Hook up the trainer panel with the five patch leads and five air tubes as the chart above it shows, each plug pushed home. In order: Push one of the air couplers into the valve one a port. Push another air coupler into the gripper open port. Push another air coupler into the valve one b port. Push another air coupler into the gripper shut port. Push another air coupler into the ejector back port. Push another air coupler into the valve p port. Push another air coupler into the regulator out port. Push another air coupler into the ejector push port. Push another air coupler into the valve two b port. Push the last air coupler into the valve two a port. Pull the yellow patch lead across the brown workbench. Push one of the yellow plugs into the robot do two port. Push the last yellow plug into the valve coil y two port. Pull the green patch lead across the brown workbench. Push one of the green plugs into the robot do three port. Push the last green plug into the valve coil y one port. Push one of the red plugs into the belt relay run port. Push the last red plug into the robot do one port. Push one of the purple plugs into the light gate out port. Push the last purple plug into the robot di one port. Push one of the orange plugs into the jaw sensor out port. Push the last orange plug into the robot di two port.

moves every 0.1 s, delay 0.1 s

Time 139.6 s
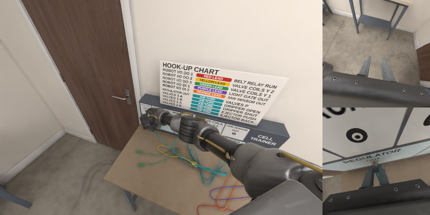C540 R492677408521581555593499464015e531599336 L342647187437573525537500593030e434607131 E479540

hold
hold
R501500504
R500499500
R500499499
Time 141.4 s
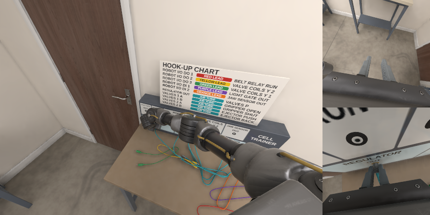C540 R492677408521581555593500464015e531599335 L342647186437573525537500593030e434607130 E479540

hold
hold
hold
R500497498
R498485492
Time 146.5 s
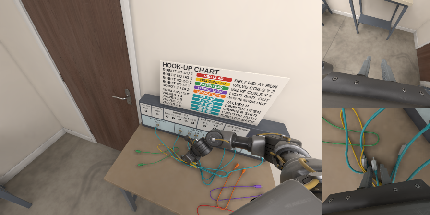C540 R538692354475594524570500571022e611606315 L342647186437573525537500593030e434607130 E479540

R500500500500500500478
hold
hold
hold
R501497500
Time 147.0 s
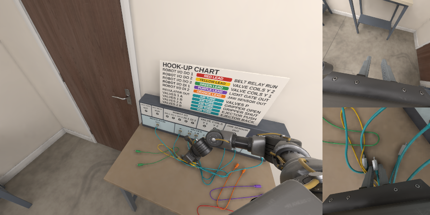C540 R538692354475594524570500571015e611606315 L342647186437573525537500593030e434607130 E479540

R505484499500501500500
R511468499501503500500
R518453498501507501500e522470503
R525448497502512501500
R535454495502516502500
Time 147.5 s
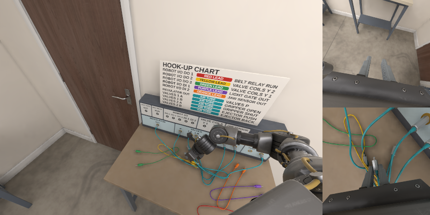C540 R541681354476593526573500568015e616601316 L342647186437573525537500593030e434607130 E479540

R545465494503519502500
R554481493503521502500
R558491493503522502500
R559498492504523502500
R557499492504523502500
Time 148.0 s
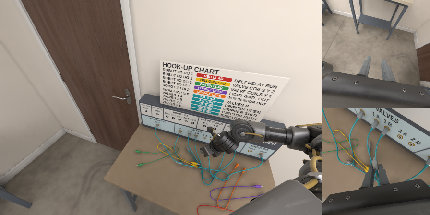C540 R563667351483591537590499543015e632584308 L342647186437573525537500593030e434607130 E479540

R557499492505523501500
R558499492505523501500
R558499492505523500500
R559500491505523500500
R560500491505522500500
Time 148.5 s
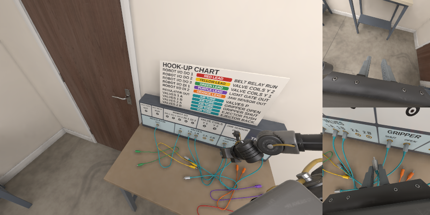C540 R590666347497588547600500506015e643567297 L342647186437573525537500593030e434607130 E479540

R561500491504521500500
R563501491504520499500
R560505493503517499500
R549516499503513499500
R534525506502509499500
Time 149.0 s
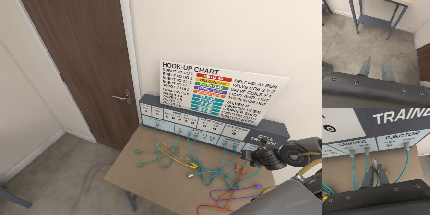C540 R619667343515585551596500472015e646555293 L342647186437573525537500593030e434607130 E479540

R519530510
R510525510
R503515507
R500505502500500500500
hold
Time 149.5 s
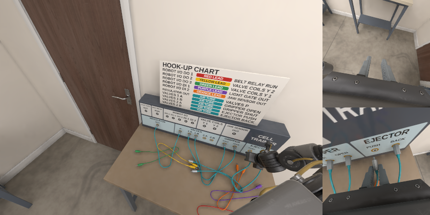C540 R629678346520584551593500465015e645564293 L342647186437573525537500593030e434607130 E479540

hold
hold
R501500501
R504500504498500501500
R508500507497500501500
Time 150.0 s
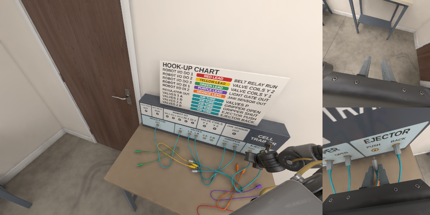C540 R629678347520584551593500464015e645564293 L342647186437573525537500593030e434607130 E479540

R509500509497500501500
R507500508
R505499508
R503499508
R502500506
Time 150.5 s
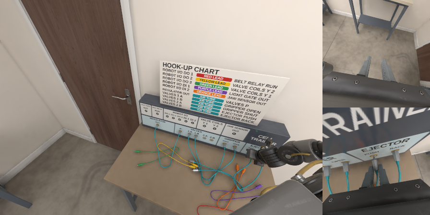C540 R632678350519586548593500464015e645563294 L342647186437573525537500593030e434607130 E479540

hold
hold
hold
hold
R502500506
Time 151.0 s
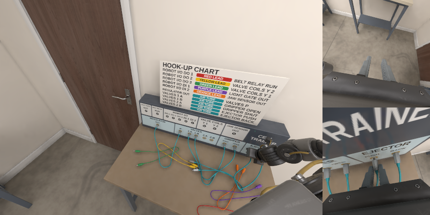C540 R632678351518586548593500464015e645564294 L342647186437573525537500593030e434607130 E479540

R503500509
R504500511
R504500512
hold
R503500508
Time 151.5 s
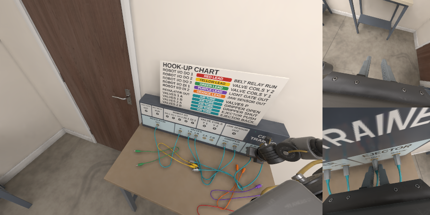C540 R633678353518586547594500465015e645564295 L342647187437573526537500593030e434607131 E479540

R501500503
R500500500
R499500499
hold
hold
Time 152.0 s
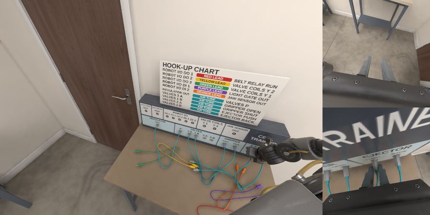C540 R633678352519586548593500464015e645564294 L342647186437573525537500593030e434607130 E479540

R499500499500500500515
hold
hold
hold
R500497499
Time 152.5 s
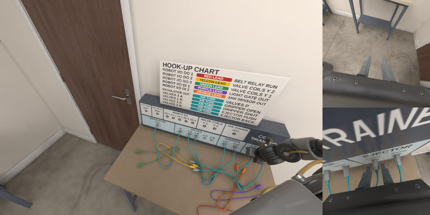C540 R633678352519586548593500464030e645564294 L342647186437573525537500593030e434607130 E479540

R497485496500499500500
R490472492500497500500
R474468494499489500500
R456474498498481501500
R444484501497474501500
